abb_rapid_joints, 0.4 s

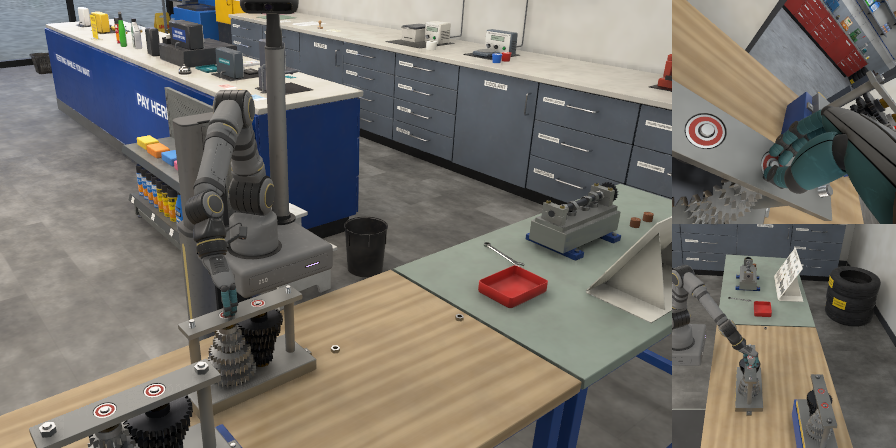R joints 54 11 11 113 34 28 -55, 423 -265 1015, 0 0 -100, 97 -26 0, 10, tips 12 27 105, 20 50 105, 5 50 105. Torso joints 572. Base. Camera 1488 -760 1733, -74 54 -41, 59 81 0
MoveAbsJ [54.1,10.9,10.9,112.5,33.7,27.6,-55.1], vmax, fine, tool0;
g_MoveTo 10.4;
Set_thumb [12.5,27.3,104.6];
Set_index [19.8,50.3,105.2];
Set_middle [5.3,50.4,105.0];
Set_torso [572.3];
Set_base [0.0,0.0,0.0];

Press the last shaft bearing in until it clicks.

MoveAbsJ [53.2,8.1,9.7,110.4,30.4,32.2,-50.7], vmax, fine, tool0;
g_MoveTo 11.1;
Set_thumb [12.7,27.7,105.1];
Set_index [19.9,51.6,105.9];
Set_middle [5.4,51.6,105.7];
Set_base [-0.2,-0.1,0.0];
